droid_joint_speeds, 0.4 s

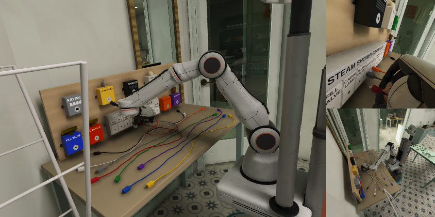R joints -27 26 92 -86 89 116, 707 85 48, 42 -20 -88, 9 -96 26, 2, tips 25 50 154, 26 82 156, 9 64 89, -14 61 79, -31 60 72. Torso joints 326. Base. Camera -161 821 485, 65 -70 -30, -75 -65 -10

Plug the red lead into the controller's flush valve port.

[0.02, 0.09, -0.15, 0.00, 0.05, -0.01, 1.00, 0.000, 0.000, 0.000, 0.000, 0.000, 0.000, 0.000, 0.000, 0.000, 0.000, 0.000, 0.000, 0.000, 0.000, 0.000, 0.000, 0.000, 0.000, 0.000]
